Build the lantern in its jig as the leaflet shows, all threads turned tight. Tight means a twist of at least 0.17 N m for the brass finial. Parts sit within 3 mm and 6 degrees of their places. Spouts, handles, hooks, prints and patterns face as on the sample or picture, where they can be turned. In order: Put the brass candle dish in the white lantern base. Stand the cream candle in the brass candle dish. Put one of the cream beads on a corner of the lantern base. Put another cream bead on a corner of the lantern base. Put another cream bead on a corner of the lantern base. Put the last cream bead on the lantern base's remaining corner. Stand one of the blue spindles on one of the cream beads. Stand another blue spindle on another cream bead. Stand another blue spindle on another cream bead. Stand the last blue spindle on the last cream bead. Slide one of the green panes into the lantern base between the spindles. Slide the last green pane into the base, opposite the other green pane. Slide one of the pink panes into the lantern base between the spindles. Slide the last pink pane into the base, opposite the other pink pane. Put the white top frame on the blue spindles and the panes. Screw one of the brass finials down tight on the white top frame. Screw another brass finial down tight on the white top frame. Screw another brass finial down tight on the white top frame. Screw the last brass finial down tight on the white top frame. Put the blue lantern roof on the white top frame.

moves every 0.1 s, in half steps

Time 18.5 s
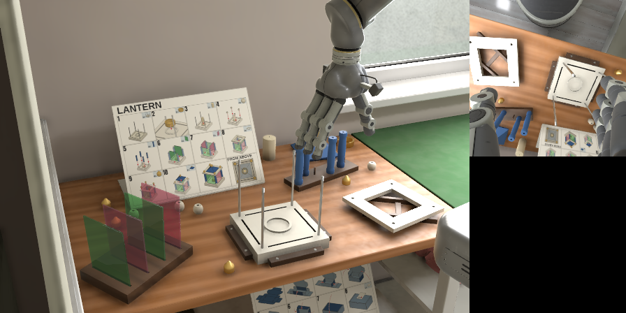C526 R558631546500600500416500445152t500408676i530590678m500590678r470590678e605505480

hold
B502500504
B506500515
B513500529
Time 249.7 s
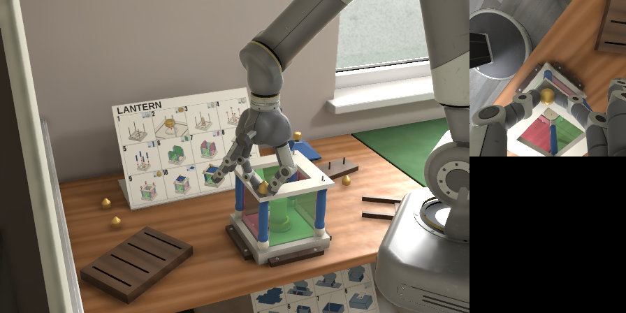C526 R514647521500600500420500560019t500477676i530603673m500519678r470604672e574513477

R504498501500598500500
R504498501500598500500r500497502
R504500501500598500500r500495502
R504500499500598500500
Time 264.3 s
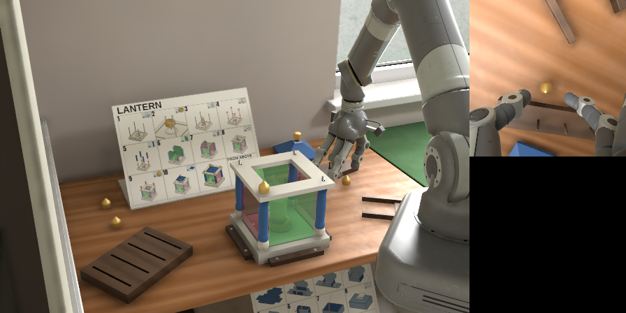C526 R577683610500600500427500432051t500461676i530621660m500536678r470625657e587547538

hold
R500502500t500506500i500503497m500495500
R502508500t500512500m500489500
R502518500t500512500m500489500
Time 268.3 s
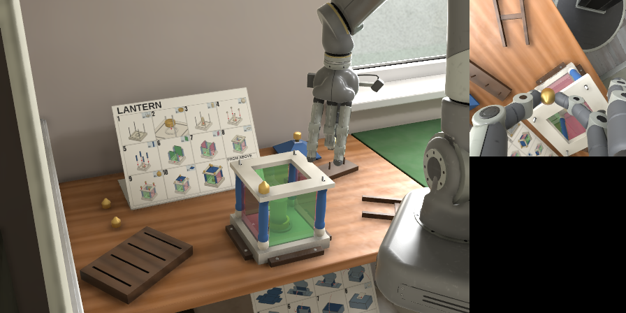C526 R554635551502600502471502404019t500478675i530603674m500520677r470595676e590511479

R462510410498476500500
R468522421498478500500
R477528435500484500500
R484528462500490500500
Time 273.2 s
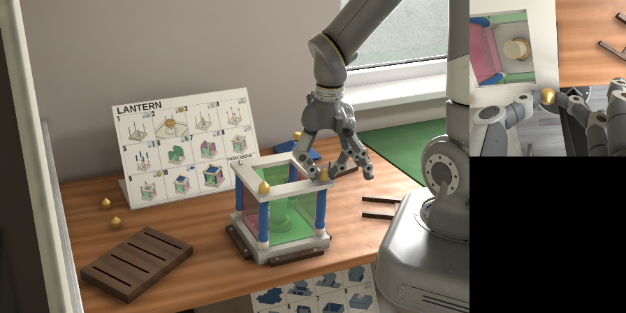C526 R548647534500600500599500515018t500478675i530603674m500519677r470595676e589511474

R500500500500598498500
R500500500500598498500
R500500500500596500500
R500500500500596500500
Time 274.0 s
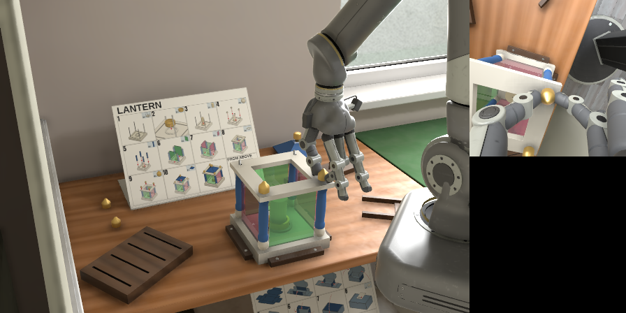C526 R548647534500600500557500418018t500478675i530603674m500519677r470595676e589511474

R500500500
Rt500507498i500503498m500489496
R500500500500496500500t500501500i500501500m500499500
R500500500500490500500t500499500m500501500
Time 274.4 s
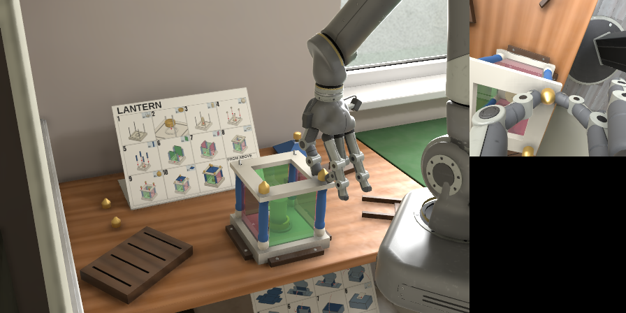C526 R548647535500600500558500419019t500478675i530602674m500520678r470595676e588511474

R502500500500482500500t500497500m500502500
R502500500500464500500t500496500m500503500
R502500498500434500500t500496500i500498501m500503500
R500500498500412500500t500497500i500501499m500503500r500504498
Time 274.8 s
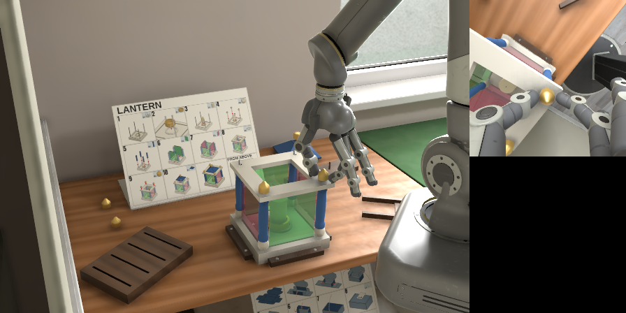C526 R548647534500600500585500447027t500474676i530602674m500524678r470595676e589511474

R500500500500402500500i500507496r500510495
R500500500500402500500i500515490m500502500r500517491
R502500500500402500500t500499500i500514490r500518489
R502500500500402500500i500510493r500515490
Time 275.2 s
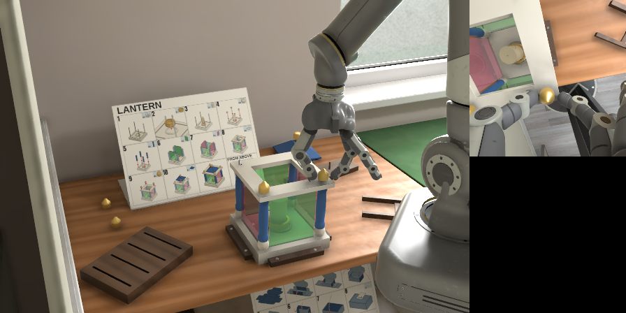C526 R548647534500600500600500510030t500472676i530614666m500526678r470610669e589511474

R502500500500404500500t500499500i500509493r500511491
R500500500500404500500i500508493r500509492
R500500502500402500500r500507494
R502500502500402500500i500503497
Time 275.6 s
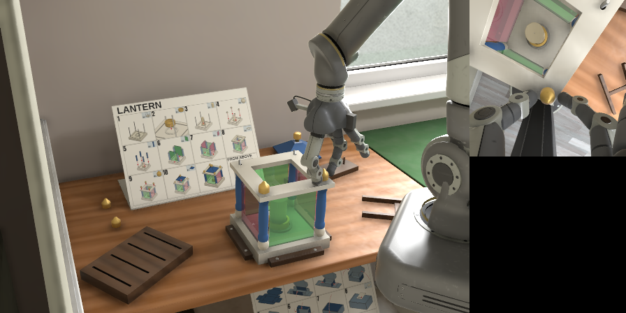C526 R548647534500600500559500581031t500472676i530621660m500526678r470624658e589511474

R502500502500404500500i500505496
R500498502500404500500
R500498502500402500500i500504496
R500500502500402500500i500501499
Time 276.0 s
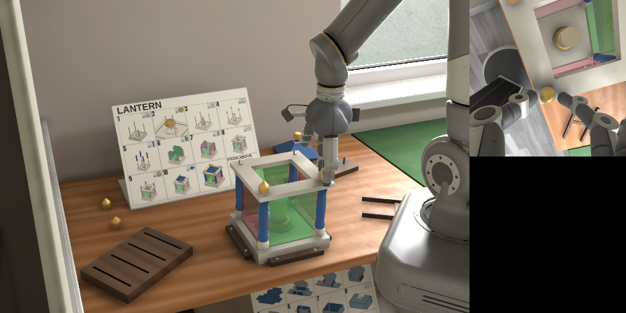C526 R549647535500600500489500599031t500472676i530625657m500526678r470625657e589511474

R500500500500404500500
R500500500500404500500
R500500500500402500500
R498500502500402500500
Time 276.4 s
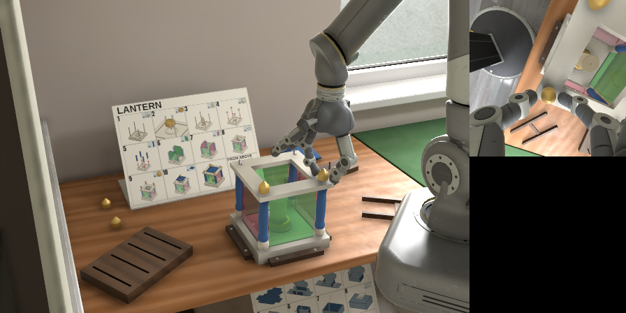C526 R549647535500600500424500566031t500472676i530625657m500526678r470625657e589511474

R498500502500404500500
R498500500500404500500
R500500500500402500500
R500500500500402500500
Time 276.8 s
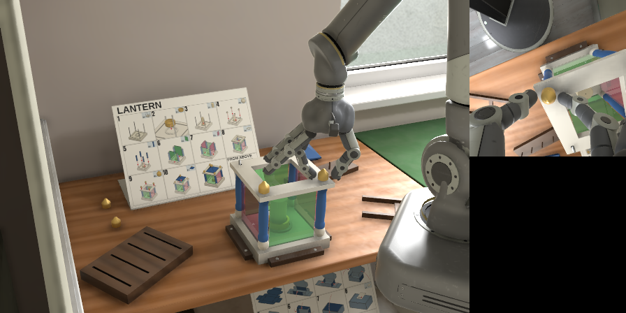C526 R548647535500600500400500497031t500472676i530625657m500526678r470625657e589511474

R498500500500404500500
R498500500500404500500
R500500500500402500500
R500500498500402500500
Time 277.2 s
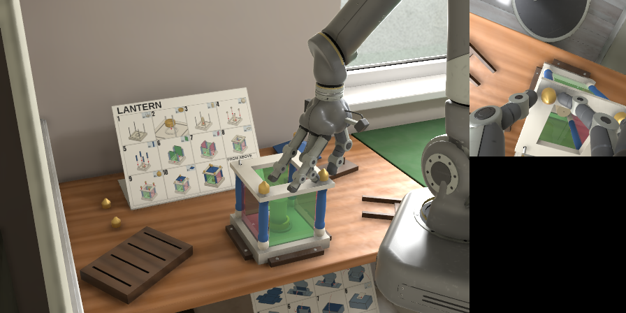C526 R548647535500600500429500430031t500472676i530625657m500526678r470625657e589511475

R498500498500402500500
R498500498502404500500
R500500500500404500500
R502500500500404500500
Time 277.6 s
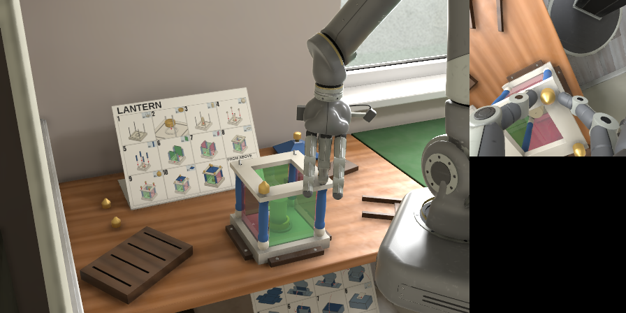C526 R548647535500600500486500401031t500472676i530625657m500526678r470625657e589511475

R500500500500428500500
R500500498500468500500
hold
hold
Rt500501500m500499500
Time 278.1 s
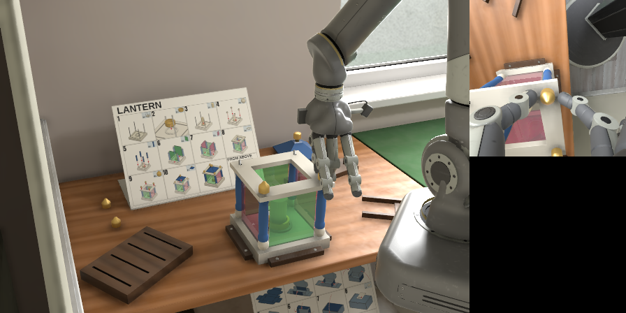C526 R548647535500600500518500402031t500472676i530625657m500526678r470625657e589511474

R500500500500504500500t500505500m500495500
R502500500500508500500
R502500500500514500500t500505500m500495500
R502500500500524500500t500505500m500495500
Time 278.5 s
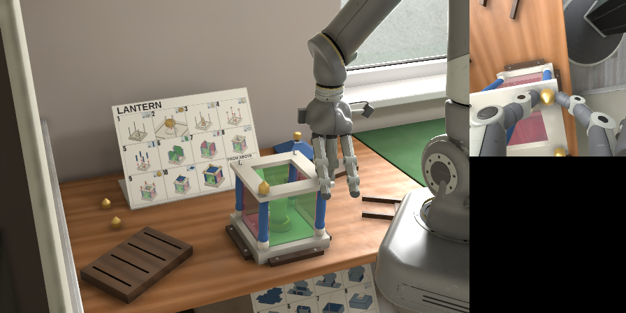C526 R548647534500600500514500401024t500475676i530625657m500522678r470625657e589511474

R500500500500554500500t500499500m500495500
R500500500500582500500t500502499i500499501m500496498
R500500500500594500500t500507497i500495504m500489495r500497503
R498500500500596500500t500513495i500493506m500482492r500493506
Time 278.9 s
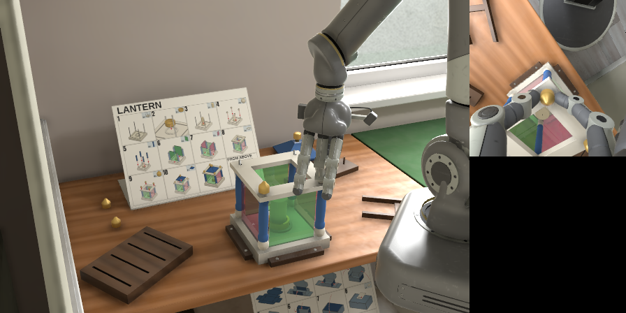C526 R548647534500600500459500409021t500476676i530624658m500520678r470624657e589511474

R498500500500596500500t500514495i500493506m500480492r500491507
R500498502500596500500i500492506m500481493r500492506
R500498502500596500500i500492506r500492506
R498498502500596500500t500512496i500492506r500492505
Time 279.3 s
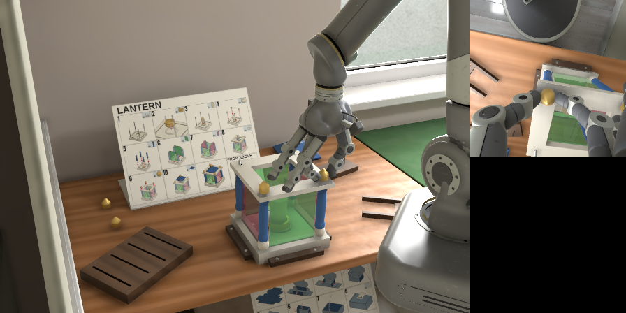C526 R548647534500600500412500452019t500478675i530616664m500520678r470615664e589511474

R498498502500596500500i500492505r500492505
R500498502500596500500i500492505m500481492r500492505
R500498502500596500500i500493504r500492505
R500498502500596500500i500492504r500492505
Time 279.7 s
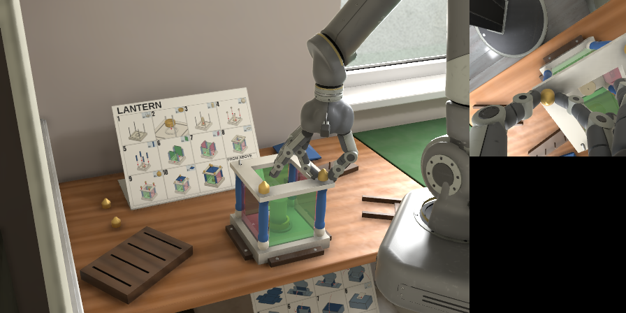C526 R548647535500600500403500523019t500478675i530606671m500519678r470606671e588511474

R500498502500594500500r500492504
R500498502500594500500i500494503
R502498502500596500500i500494503
R502498502500596500500r500497501
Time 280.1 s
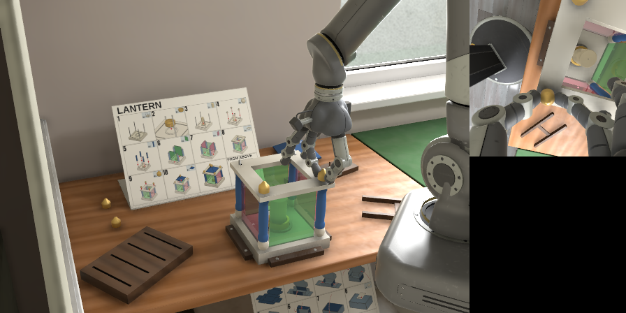C526 R548647535500600500451500587019t500477675i530598675m500519678r470597675e588511474

R502498502500596500500
R502498502500596500500
R502498502500596500500
R504498501500596500500
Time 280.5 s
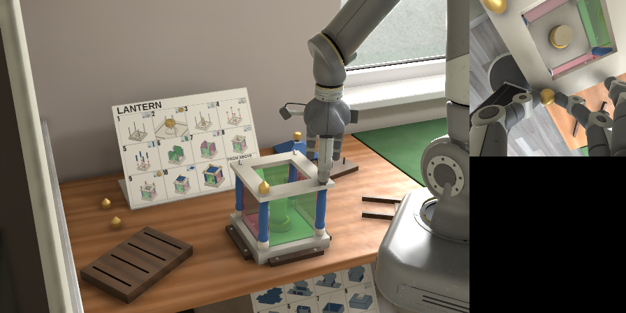C526 R548647535500600500522500598019t500477676i530595676m500519677r470595676e588511474

R504498499500596498500
R504498499500596498500
R504498499502596500500
R504498499502596500500
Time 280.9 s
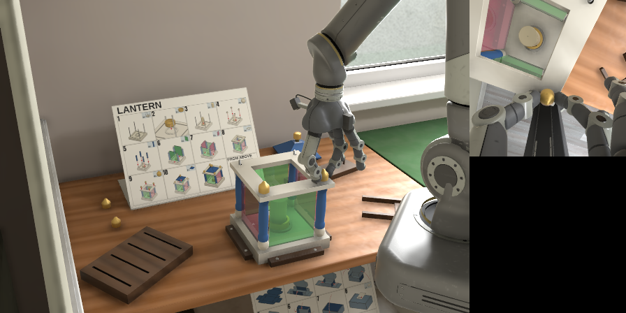C526 R548647535500600500581500558019t500477676i530595676m500519677r470595676e588511474

R502498500500596500500
R502498500500596500500
R502498498500596500500
R502498498500596500500
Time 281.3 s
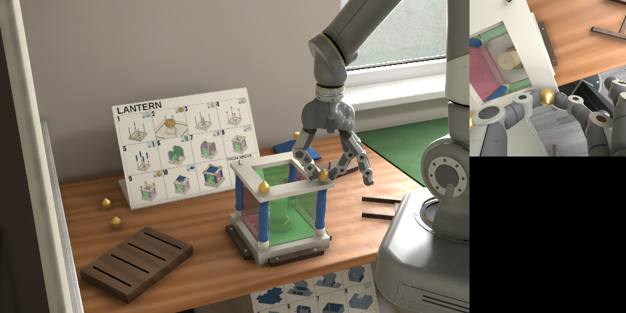C526 R548647535500600500599500488019t500477676i530595676m500519677r470595676e588511474

R502498498500596498500
R502498498500596498500
R500498498500596500500
R500498498500574500500
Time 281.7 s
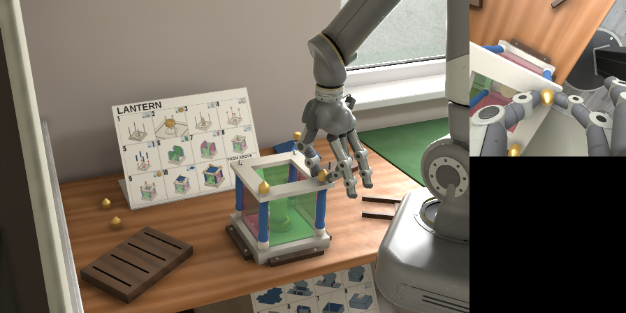C526 R548647535500600500566500425019t500477676i530595676m500519677r470595676e588511474

R500498500500536500500
R500498500
hold
hold
hold
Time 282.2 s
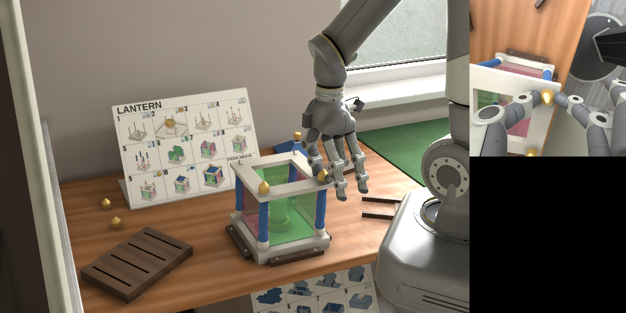C526 R548647535500600500553500415019t500477676i530595676m500519677r470595676e588511474

hold
R500496500
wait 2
R500496500500496500500t500510497m500486495
R500496500500492500500t500503499m500495499
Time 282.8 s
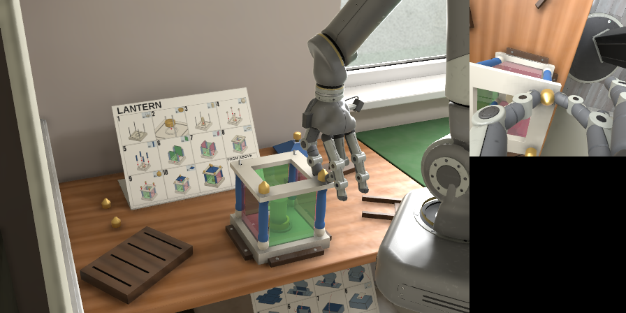C526 R548647535500600500554500416019t500477676i530595676m500519678r470595676e588511474

R500496500500486500500t500499500m500501500
R500496500500476500500t500498500m500502500
R500498500500448500500t500497500m500503499
R502500500500418500500t500496500m500503500
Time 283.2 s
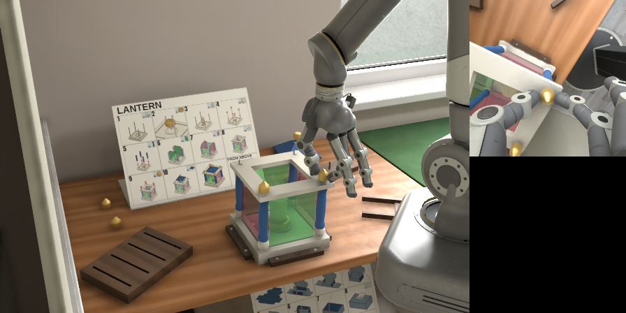C526 R548646535500600500572500430023t500475676i530595676m500522678r470595676e588511474

R502500500500406500500i500502499m500503500r500502499
R500500500500404500500i500515492m500503500r500515492
R500500500500404500500i500520488r500517491
R500500500500404500500t500499500i500520487m500502500r500516490
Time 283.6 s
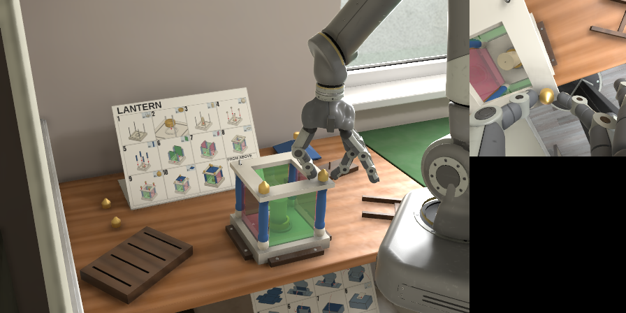C526 R548646535500600500600500505030t500472676i530610668m500525678r470609669e588511474

R500500500500404500500i500516489r500515489
R500500500500404500500i500511491r500513490
R500500500500406500500i500507494r500509493
R500500500498404500500r500506496
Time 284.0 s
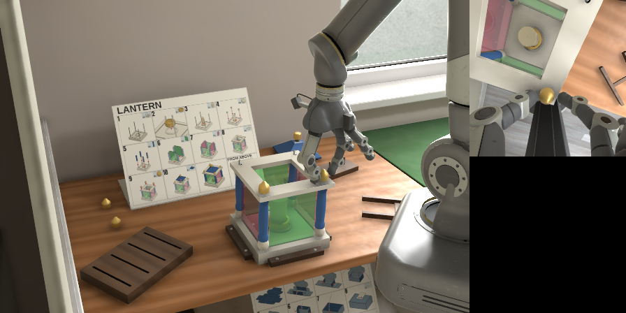C526 R548646535500600500571500571031t500472676i530623658m500526678r470622659e588511473

R500500500498404500500
R498500502500404500500i500501499
R500500500500404500500
R500500500500404500500
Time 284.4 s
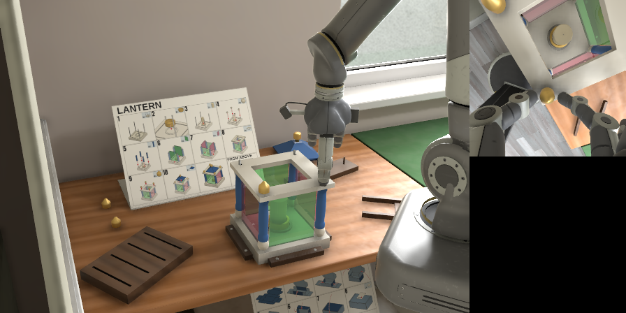C526 R548646535500600500514500599031t500472676i530624657m500526678r470624657e588511474

R500500500500406500500i500501500
R500500500500406500500
R500500500500404500500
R500500500500404500500
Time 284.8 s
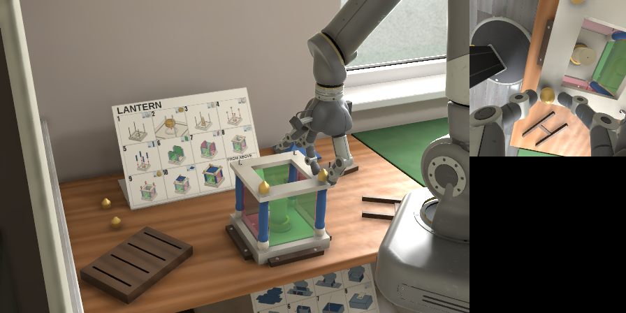C526 R548646535500600500437500578031t500472676i530625657m500526678r470624657e588511474

R500500500500404500500
R500498500500406500500
R500498500500406500500
R500500500500404500500
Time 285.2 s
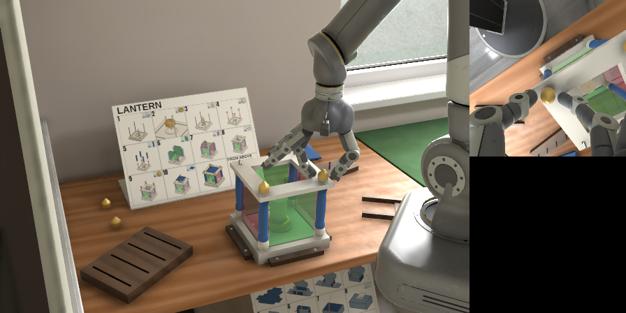C526 R548646535500600500401500516031t500472676i530625657m500526678r470624657e588511474

R500500500500404500500
R500500498500404500500
R500500498500404500500
R500500500500404500500
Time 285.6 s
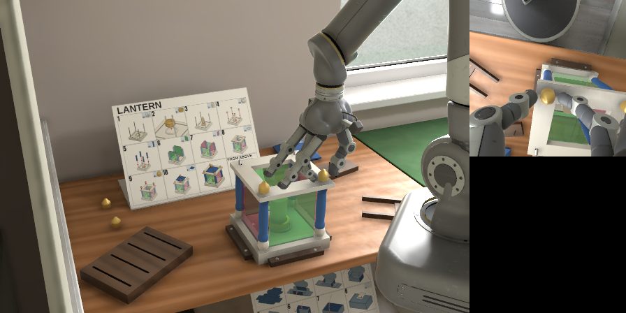C526 R548646534500600500416500445031t500472676i530625657m500526678r470624657e589511474

R500500500500406500500
R500500500500406500500
R500500500500404500500
R500500500500404500500
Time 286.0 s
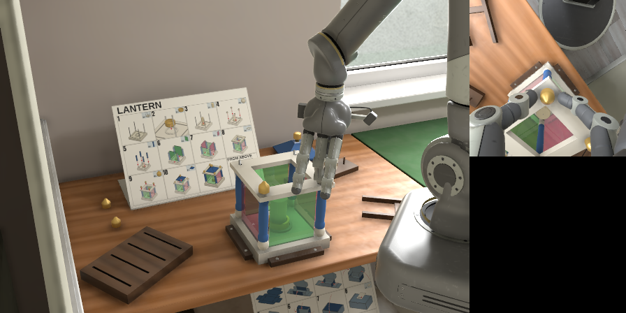C526 R548646534500600500466500406031t500472676i530625657m500526678r470624657e589511474

R500500500500406500500
R502500500500428500500
R502500500500464500500
R500500500
